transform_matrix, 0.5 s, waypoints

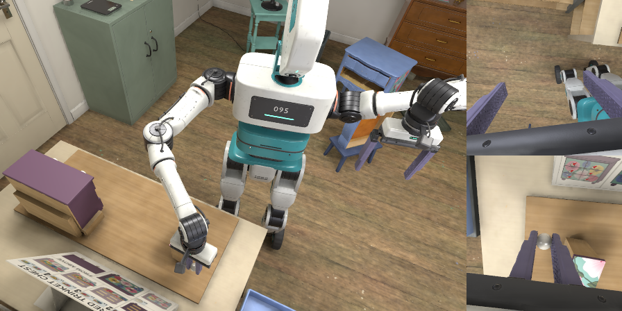R 588 -184 131, 1 0 -100, -30 -95 0, 23. L 340 300 467, 0 0 -100, 0 -100 0, 128. Base. Camera 944 -82 1106, -65 -4 -75, -16 98 8
right matrix: 0.953 -0.304 0.010 0.588 -0.304 -0.953 -0.001 -0.184 0.010 -0.002 -1.000 0.131; gripper: 0.023
left matrix: 1.000 -0.001 -0.001 0.340 -0.001 -1.000 -0.001 0.300 -0.001 0.001 -1.000 0.467; gripper: 0.128
base: 0.000 0.000 0.000

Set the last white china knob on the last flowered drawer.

right matrix: 0.918 0.398 0.000 0.509 0.398 -0.918 -0.001 -0.223 0.000 0.001 -1.000 0.161; gripper: 0.000
left matrix: 1.000 -0.001 0.000 0.340 -0.001 -1.000 0.000 0.300 0.000 0.000 -1.000 0.467
